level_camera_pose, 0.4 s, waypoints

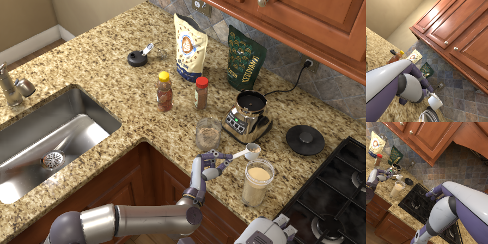R 151 723 285, 16 98 11, 66 -19 73, 106, tips 16 -12 136, 28 115 137, 6 116 138, -18 116 134. L 142 912 641, 89 6 45, 44 11 -89, 0, tips 9 -49 135, 22 -51 136, 5 -58 139, -11 -28 71. Camera 1176, 1 76 65, 100 -1 0
R538681321516598511566481573106t500500500i500500500m500500500r500500500 L535728410589506545544511411000t500500500i500500500m500500500r500500500

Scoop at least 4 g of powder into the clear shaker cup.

L540728403593508536535512407000t511474488i499511494m500517490r500500501
